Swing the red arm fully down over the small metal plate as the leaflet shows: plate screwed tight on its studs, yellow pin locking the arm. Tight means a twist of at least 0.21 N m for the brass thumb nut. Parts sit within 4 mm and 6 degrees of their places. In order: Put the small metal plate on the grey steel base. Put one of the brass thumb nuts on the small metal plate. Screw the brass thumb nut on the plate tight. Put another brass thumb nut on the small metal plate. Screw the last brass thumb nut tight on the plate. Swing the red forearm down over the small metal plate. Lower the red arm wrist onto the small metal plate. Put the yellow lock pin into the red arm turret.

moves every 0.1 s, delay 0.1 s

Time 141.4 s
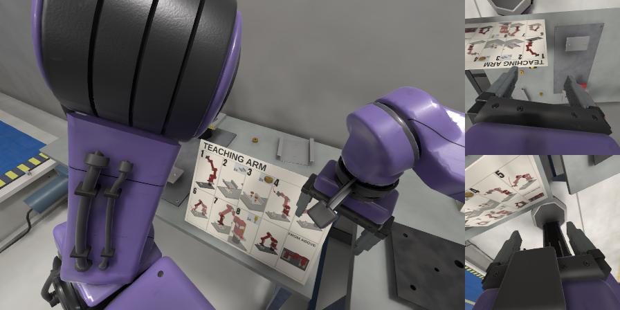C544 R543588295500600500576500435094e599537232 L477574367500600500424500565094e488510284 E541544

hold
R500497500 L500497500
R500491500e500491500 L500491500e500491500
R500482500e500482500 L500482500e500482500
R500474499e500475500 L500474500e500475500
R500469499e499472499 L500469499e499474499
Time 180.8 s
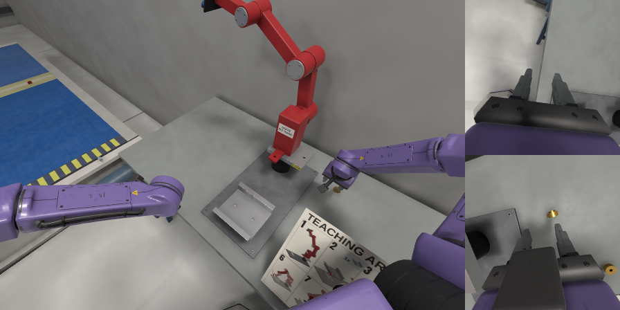C548 R600670367523592533575505434050e612556301 L446647334471586543565484575042e396564272 E482548

R521507503520492481500
R517508503517494484500
R512510502513496488500
R507511501508498493500
R503510500
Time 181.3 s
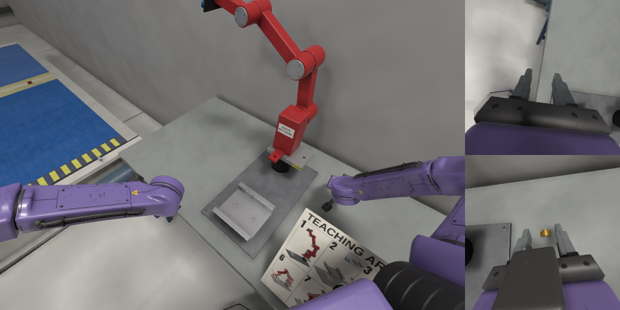C548 R608674368540570559583501444050e614564300 L446647334471586543565484575042e395564272 E482548

R501507500
hold
hold
hold
R500502500
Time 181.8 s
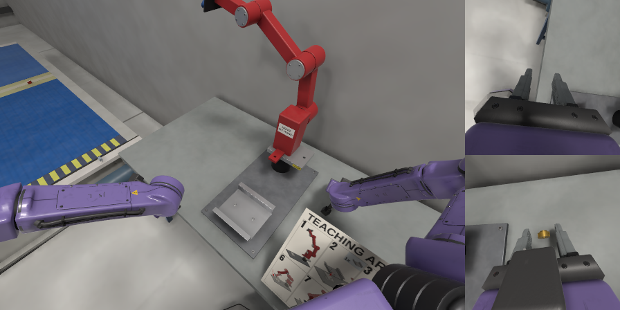C548 R609677369541567562583500444050e613567302 L446647334471586543565484575042e395564272 E482548

R500504500
R500508500
R500511500
R500513500
R500512500
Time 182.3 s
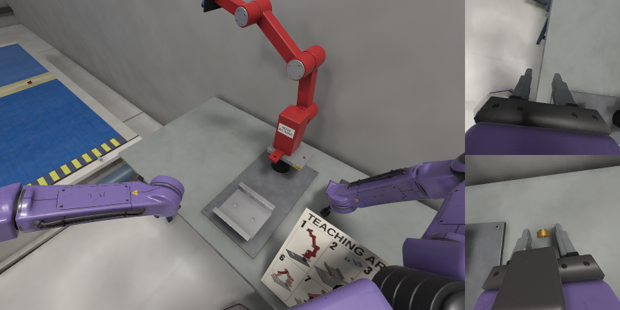C548 R609680369541567562583500444050e612569303 L446647334471586543565484575042e395564272 E482548

R499509500
R500505500
R499502500
hold
R500500499500500499500
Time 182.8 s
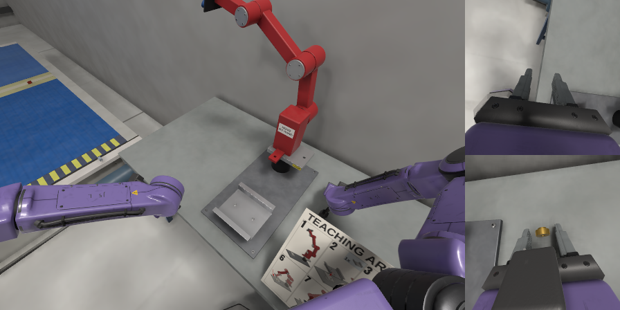C548 R609683369541567562583500444050e610571306 L446647334471586543565484575042e395564272 E482548

hold
hold
R500500500500500500460
R500500500500500500460
R500500500500500500471
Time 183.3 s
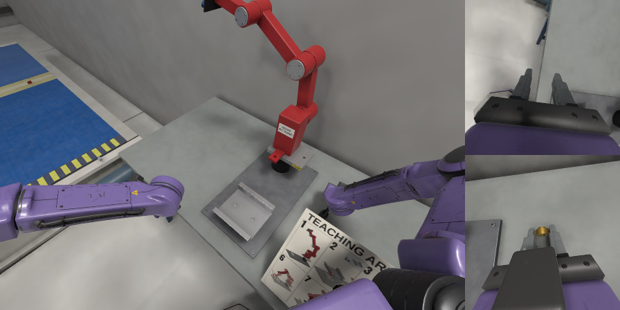C548 R609683368542567562583500444025e609571306 L446647334471586543565484575042e395564272 E482548

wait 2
R500499500498501502500
R500498500496503503500
R500497499492506506500
R499497498489508509500
R498496498486510511500e503488495
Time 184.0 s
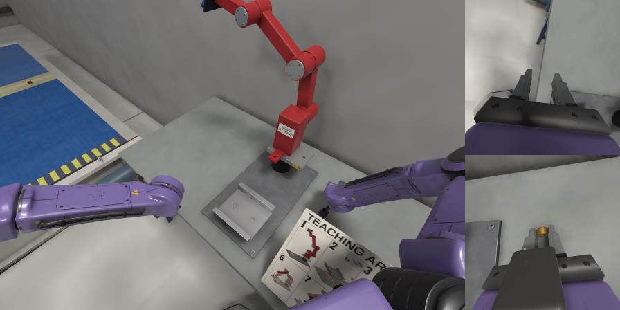C548 R609683368541571557581500441025e610569305 L446647334471586543565484575042e395564272 E482548

R497497497485510512500
R497497496485511513500
R496498496486511514500
R497498495487511515500
R496499495487511515500
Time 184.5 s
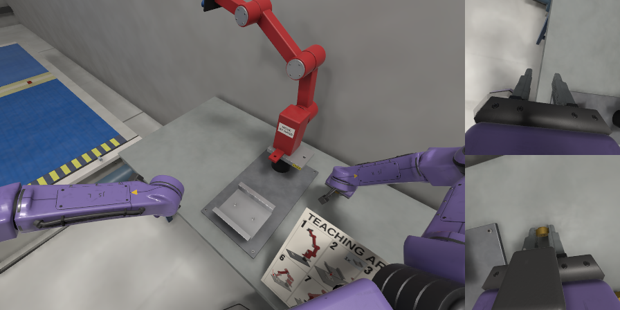C548 R608681367533588533570500429025e610564304 L446647334471586543565484575042e395564272 E482548

R496499494487511516500
R495500494488511516500
R495500493489511516500
R495500493489511516500
R495500494490511517500
